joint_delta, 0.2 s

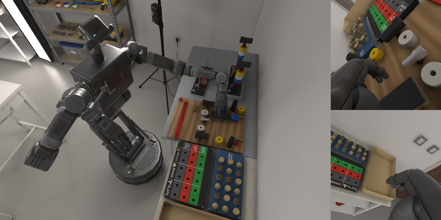R joints 98 64 -48 115 -95 109 -134, 382 -307 449, 0 0 -100, 100 0 0, 96, tips 15 -12 123, 21 106 124, 4 106 125, -13 107 122, -28 104 102. L joints 54 31 -23 51 72 -81 -80, 600 322 84, 16 5 -99, -29 96 0, 74, tips 15 -2 125, 23 -91 125, 6 -92 125, -10 -40 66, -22 -39 59. Torso joints 382. Base. Camera 770 -511 1126, -36 50 -79, 84 54 -5

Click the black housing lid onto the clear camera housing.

L501487497457496522467500t500500500i500500500m500500500r500500500l500500500
